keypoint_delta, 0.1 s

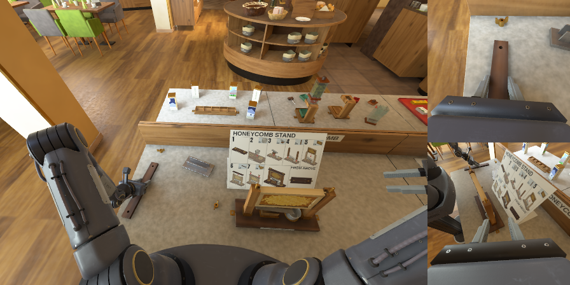R 532 470 261, -69 65 32, 42 0 91, 42. L -351 789 439, 15 71 69, 98 0 -21, 39. Base. Camera 1584, 0 75 67, 100 0 0

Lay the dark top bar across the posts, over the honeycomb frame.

R500500500 L500494500491499502510499498
